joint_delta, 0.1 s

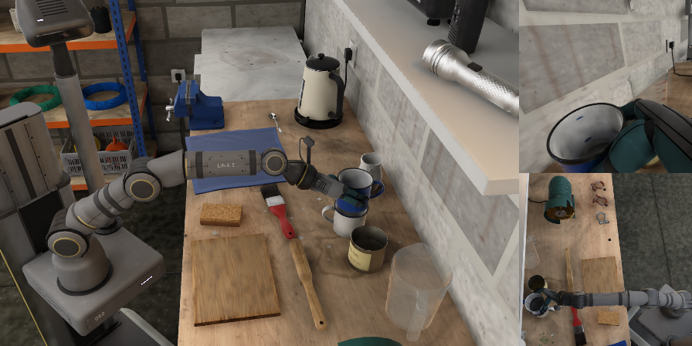R joints -46 46 -5 43 -23 28 99, 588 488 138, 28 80 -52, 94 -33 0, 75, tips 13 -8 104, 17 81 107, 3 79 105. Torso joints 391. Camera 981 -340 854, -52 61 -60, 77 64 -1

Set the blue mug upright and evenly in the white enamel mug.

R494498494509497495508485t501528503i500485502m500487499
